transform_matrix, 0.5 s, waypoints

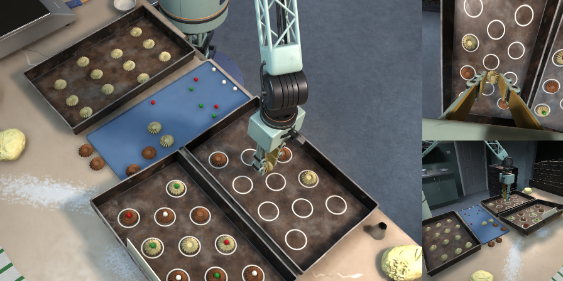R 485 -758 947, -2 1 -100, -52 -86 0, 36. Base. Camera 534 -1454 2111, -16 52 -84, 95 31 1
matrix: 0.855 -0.518 -0.017 0.485 -0.518 -0.856 0.013 -0.758 -0.021 -0.002 -1.000 0.947; gripper: 0.036
base: 0.000 0.000 0.000

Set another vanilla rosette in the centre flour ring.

matrix: 0.856 -0.517 0.001 0.524 -0.517 -0.856 0.001 -0.768 0.001 -0.001 -1.000 0.903; gripper: 0.035
